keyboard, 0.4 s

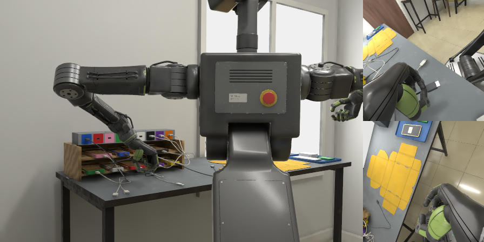R 638 37 1497, -91 42 1, 36 77 53, 8, tips 17 30 107, 18 64 108, 6 44 74, -10 40 66, -21 39 59. L -125 258 1286, 4 98 -17, -96 -1 -29, 0, tips 18 -38 106, 20 -49 108, 7 -45 63, -10 -43 56, -22 -42 51. Base. Camera 303, 0 5 100, 100 -1 0

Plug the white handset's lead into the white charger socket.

L> d1 r36 w24 k1 e16 l1 middle 0 0 -1 ring 0 -1 -1
